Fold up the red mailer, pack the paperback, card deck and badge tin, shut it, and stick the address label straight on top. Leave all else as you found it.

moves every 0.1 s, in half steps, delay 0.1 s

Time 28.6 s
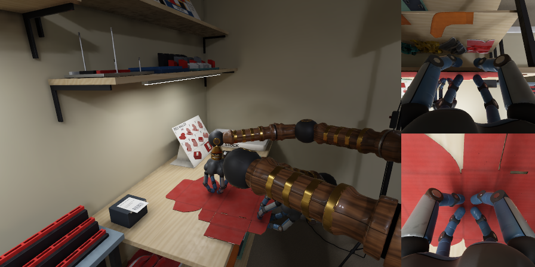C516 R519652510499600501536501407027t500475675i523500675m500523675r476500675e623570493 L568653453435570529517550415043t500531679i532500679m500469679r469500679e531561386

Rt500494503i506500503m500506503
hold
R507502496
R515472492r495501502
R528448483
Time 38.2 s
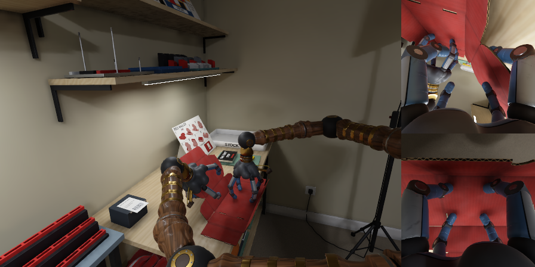C516 R554651497500600500405500468096t500442679i558500679m500558679r443499679e658570505 L510626476544561566428568485115t500568679i568500679m500433679r432500679e498592327

Ri504505502r498503501 L549518480515506527500
L548522484515504529500
L547522488515500529500e495504467
L544522489517500530500e495500474
Ri505505501 L538522490516500531500
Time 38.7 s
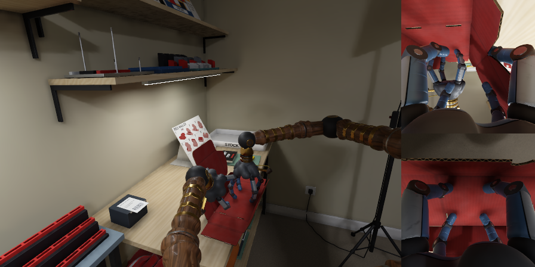C516 R554651497500600500405500468096t500442679i557500679m500558679r443499679e658570505 L522632473528561574411545496116t500569679i568500679m500433679r432500679e496594316

Rr498504501 L534520491514500531500
L530520490515500529500
Rr497504501 L527520491515498529500
L518522497510498517500t500496499
L508526500503500505500
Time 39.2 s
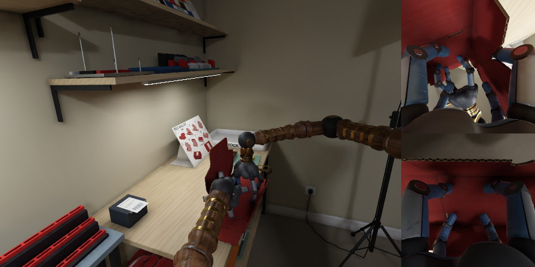C516 R554651497499600500405500468096t500442679i558500679m500558679r443499679e658570505 L529637471512556582402520501116t500568679i568500679m500433679r432500679e497600312

Ri505504501r497504500 L502530501
L499528502t500497500
Rm500501500 L499524502
Rt500501500 L501520504i508502501
Li511503501
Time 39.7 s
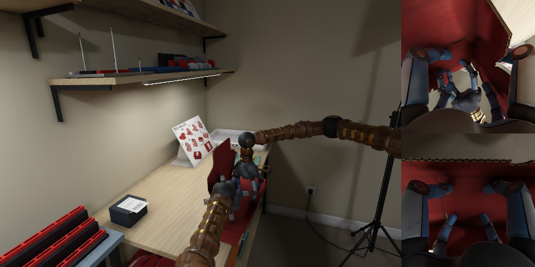C516 R554651497500600500405500468096t500442679i558501679m499557679r442501679e658570505 L529640471513558581402520501115t500568678i559498678m500433679r432500679e497600312

Rr498502501 Li514503501
R500510500i505503501 Li515503501
R505482514500502500500 Li517504501
R511456534499506502500r498501501 Li519504501
R529460560497512503500i498498500r501498500 Li520504501
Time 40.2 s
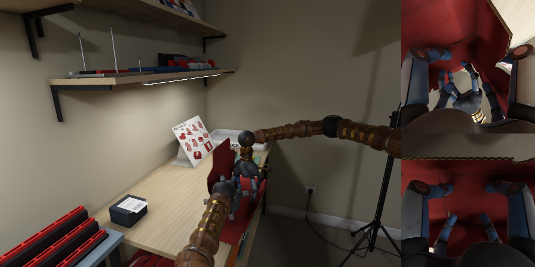C516 R555647501499600500405499470096t500443679i562504680m500558679r440503679e660568505 L529640471513559580402520501115t500567678i560498678m500433679r432500679e497599313

R550484580496518505500i496497500e552498506 Lt500498501i521505501
R558500589494522507500m500499500e563506505 Li522505501e508524494
R560500589494522507500r501499500e560512502 Li523505500
R558500589496522507500e554510500 Li524505500
R552500589496520507500 Lt500496500i525505500
